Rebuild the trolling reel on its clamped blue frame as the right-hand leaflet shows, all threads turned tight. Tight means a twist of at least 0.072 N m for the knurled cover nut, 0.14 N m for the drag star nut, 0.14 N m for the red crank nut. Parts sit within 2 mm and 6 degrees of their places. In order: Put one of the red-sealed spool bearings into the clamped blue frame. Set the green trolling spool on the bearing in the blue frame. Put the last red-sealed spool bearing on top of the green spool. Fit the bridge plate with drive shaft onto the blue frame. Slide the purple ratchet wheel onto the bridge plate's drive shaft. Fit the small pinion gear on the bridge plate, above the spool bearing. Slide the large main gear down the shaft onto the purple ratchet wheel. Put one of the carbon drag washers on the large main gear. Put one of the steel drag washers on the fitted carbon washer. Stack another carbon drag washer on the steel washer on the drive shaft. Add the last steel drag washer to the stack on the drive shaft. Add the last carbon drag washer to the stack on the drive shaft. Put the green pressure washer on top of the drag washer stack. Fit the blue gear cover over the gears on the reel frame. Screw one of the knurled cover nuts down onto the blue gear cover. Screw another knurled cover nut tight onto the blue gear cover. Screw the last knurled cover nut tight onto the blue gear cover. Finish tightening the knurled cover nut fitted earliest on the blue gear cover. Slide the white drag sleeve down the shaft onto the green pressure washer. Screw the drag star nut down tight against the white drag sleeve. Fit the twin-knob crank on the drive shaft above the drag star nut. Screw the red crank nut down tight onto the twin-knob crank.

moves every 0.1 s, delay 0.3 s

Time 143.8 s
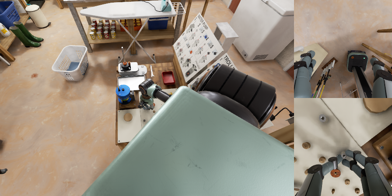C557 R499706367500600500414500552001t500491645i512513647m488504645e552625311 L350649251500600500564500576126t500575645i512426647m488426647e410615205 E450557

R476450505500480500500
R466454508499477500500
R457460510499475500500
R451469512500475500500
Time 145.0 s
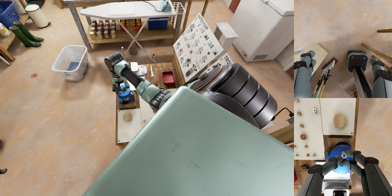C557 R459673377501600500402500480001t500491645i512513647m488504645e515619321 L350649251500600500564500576126t500575645i512426647m488426647e411615205 E450557

hold
hold
hold
R502500500499500502500
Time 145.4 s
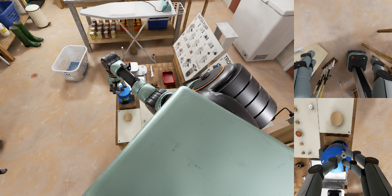C557 R457674377500600499402500478001t500490645i512513647m488504645e513619321 L350649250500600500564500576126t500575645i512426647m488426647e410615205 E450557

R503502502497500505500
R504504502497500505500
R503504501498500503500
R502504499
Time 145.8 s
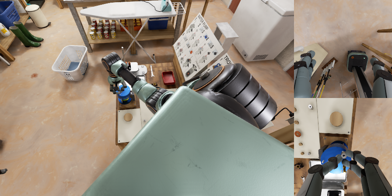C557 R457674378497600498402497478001t500490645i512513647m488504645e515619322 L350649251500600500564500576126t500575645i512426647m488426647e411615205 E450557

R500504499
R500505499
R501504500
R501502500
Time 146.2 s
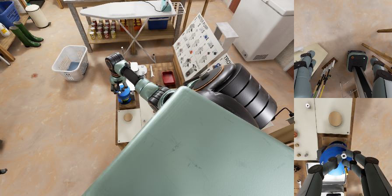C557 R457676378494600496403494479001t500490646i512513647m488504645e516619323 L350649250500600500564500576126t500575645i512426647m488426647e410615205 E450557

R501499500
hold
R501499500
hold
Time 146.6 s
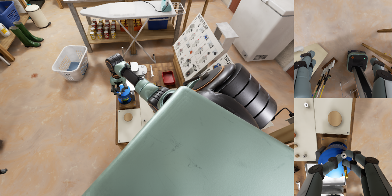C557 R457677378494600496403494479001t500491645i512513647m488504645e516619323 L350649251500600500564500576126t500575645i512426647m488426647e410615205 E450557

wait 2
R500499499t500503499i500493497
R493499495502500497500t500502499i500497498
R487498489504501494500t500500499i500501500
R492498480504501496500t500500499i500503501m500502500
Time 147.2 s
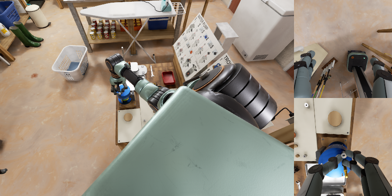C557 R457677378495600496402494479001t500490646i512513647m488504645e516619323 L350649251500600500564500576126t500575645i512426647m488426647e410615205 E450557

R502499474t500501499i500505501m500504500
R513499481t500504498i500505500m500505500
R519499495t500501499i500502500
R515499512i500499500m500504500
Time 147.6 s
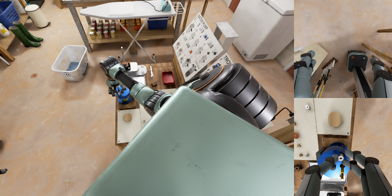C557 R455677372500600500402500479009t500484647i512514647m488507645e513621316 L350649250500600500564500576126t500575645i512426647m488426647e410615204 E450557

R506500523t500499500i500499500m500502500
R494499527
R486500522m500490497
R483500503m500492498
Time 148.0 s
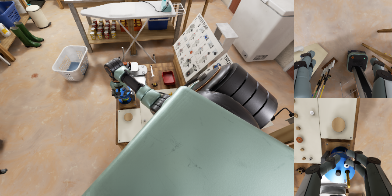C557 R460677375499600500402499479015t500485646i512516647m488520647e517622320 L350649251500600500564500577126t500575645i512426647m488426647e410615206 E450557

R487499487500500500500m500497500
R498498475i500499500m500501501
R508498472m500502501
R515499481t500506498
